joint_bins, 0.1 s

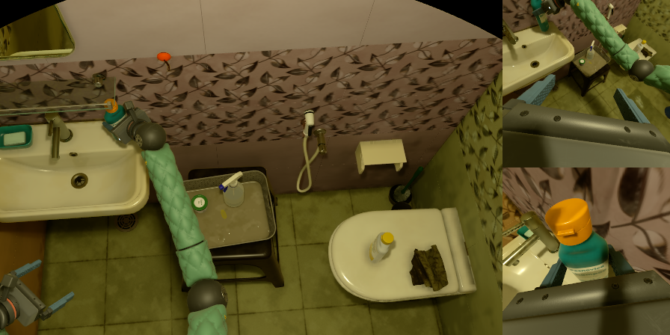R joints 51 4 -17 65 -135 57 -29, 1120 -34 961, 66 58 -47, 66 -75 0, 70. L joints 32 11 -10 145 -133 116 3, 577 99 1118, 54 -54 -64, -74 -66 -7, 110. Torso joints 663. Camera 253 -341 2414, 40 -6 -91, -13 -99 1

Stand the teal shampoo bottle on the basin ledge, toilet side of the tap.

128 128 128 127 129 127 127 158 128 128 128 128 128 128 128 255 128
